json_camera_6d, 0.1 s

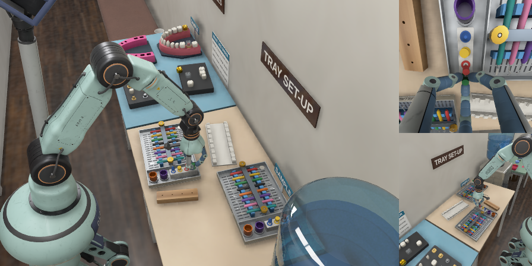R -24 118 1529, 3 74 68, 30 -65 70, 13, tips 0 -15 146, 13 7 145, -13 7 146. Base. Camera 1168, -2 -74 -67
{"arm": {"position": [-0.024, 0.118, 1.529], "rotation": [-0.953, -0.184, 0.242, 0.302, -0.651, 0.697], "gripper": 0.013, "thumb": [0.000, -0.015, 0.146], "index": [0.013, 0.007, 0.145], "middle": [-0.013, 0.007, 0.146]}, "base": [0.000, 0.000, 0.000]}

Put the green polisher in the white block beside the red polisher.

{"arm": {"position": [-0.024, 0.119, 1.529], "rotation": [-0.953, -0.184, 0.242, 0.302, -0.651, 0.697], "gripper": 0.018, "thumb": [0.000, -0.016, 0.146], "index": [0.014, 0.008, 0.146], "middle": [-0.014, 0.008, 0.146]}, "base": [0.000, 0.000, 0.000]}
